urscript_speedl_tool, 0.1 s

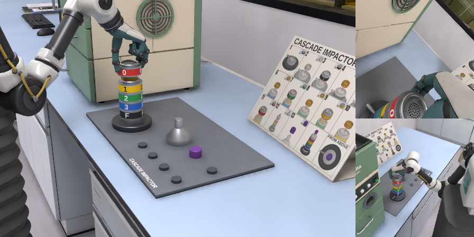R -142 381 1298, 0 100 -1, 75 0 67, 64, tips 15 7 124, 24 86 125, 6 87 125, -10 42 56, -22 42 51. Base. Camera 581, 0 39 92, 100 0 0

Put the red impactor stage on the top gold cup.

speedl(in_tool([0.002, 0.004, 0.005, 0.00, 0.00, 0.00]), a=5)
rq_move(124)
set_thumb([0.000, 0.000, 0.000])
set_index([0.000, 0.000, 0.000])
set_middle([0.000, 0.000, 0.000])
set_ring([0.000, 0.000, 0.000])
set_little([0.000, 0.000, 0.000])
set_base([0.000, 0.000, 0.00])
